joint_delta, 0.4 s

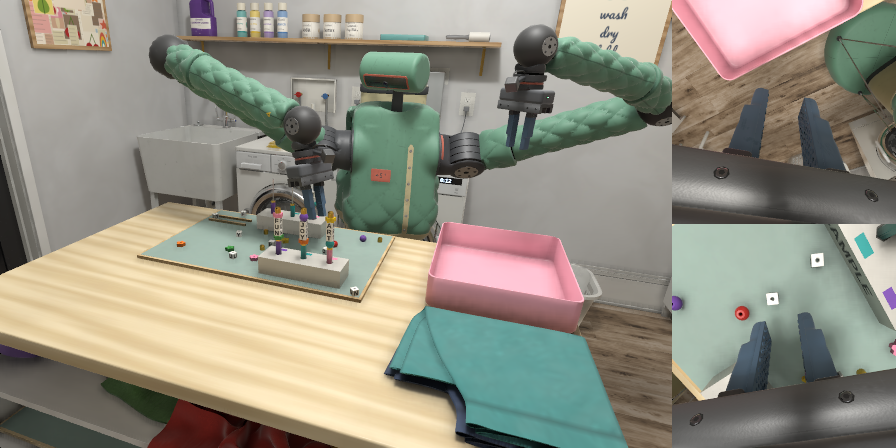R joints -30 127 41 133 113 -58 10, 572 -218 973, 17 19 -97, 79 -61 2, 25. L joints 133 58 -97 124 -55 102 12, 519 245 1151, 0 0 -100, -83 -56 0, 27. Torso joints 478. Camera 1542 -135 1322, -93 -3 -36, -5 100 3

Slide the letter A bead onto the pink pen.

R422536474461405612597500 L500500500501500500500500
